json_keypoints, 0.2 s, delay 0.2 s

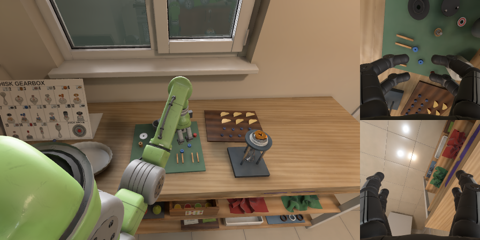R 473 -426 185, 0 0 -100, 64 77 0, 126, tips 18 -74 147, 18 74 147, -18 74 147, -18 -74 147. L 526 259 113, 0 -1 -100, 66 75 0, 35, tips 19 25 130, 18 -26 131, -18 -26 130, -18 25 131. Base. Head 28 46. Camera 105 37 706, 61 33 -72, 47 -88 0
{"right": {"points": [473.3, -425.6, 305.2, 426.6, -481.6, 185.1, 520.2, -369.4, 185.2], "thumb": [18.4, -73.8, 146.7], "index": [18.4, 73.7, 146.7], "middle": [-18.4, 73.7, 146.7], "ring": [-18.4, -73.7, 146.7]}, "left": {"points": [526.0, 260.0, 233.4, 544.8, 279.9, 113.4, 508.1, 238.6, 113.5], "thumb": [18.8, 25.4, 130.3], "index": [18.4, -25.7, 130.9], "middle": [-18.4, -25.5, 130.2], "ring": [-18.4, 25.5, 130.6]}, "base": [0.0, 0.0, 0.000], "head": [0.489, 0.799]}

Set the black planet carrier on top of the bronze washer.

{"right": {"points": [473.3, -425.4, 305.3, 426.5, -481.5, 185.3, 520.1, -369.3, 185.3]}, "left": {"points": [500.9, 345.2, 192.6, 519.2, 365.5, 72.5, 482.7, 323.8, 72.7], "thumb": [18.8, 25.6, 130.3], "index": [18.4, -25.8, 130.8], "middle": [-18.4, -25.6, 130.1], "ring": [-18.4, 25.9, 130.5]}}
